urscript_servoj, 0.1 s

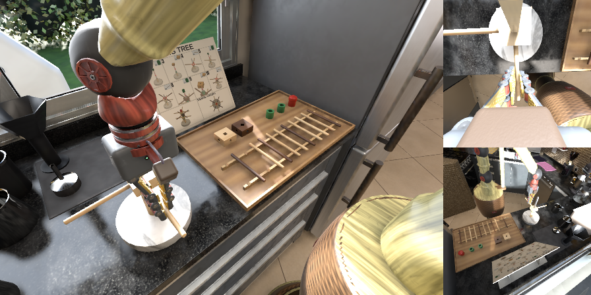R joints -45 2 29 100 -1 50 41, 388 354 166, 1 -1 -100, 7 -100 1, 9. Torso joints 254. Camera 115 404 536, 61 -43 -67, -58 -81 -1
servoj([-0.7839, 0.0284, 0.5021, 1.7395, -0.0109, 0.8674, 0.7210])
rq_move(238)
set_torso([0.254])

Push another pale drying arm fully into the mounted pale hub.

servoj([-0.7761, 0.0384, 0.4995, 1.7279, -0.0116, 0.8707, 0.7137])
rq_move(255)
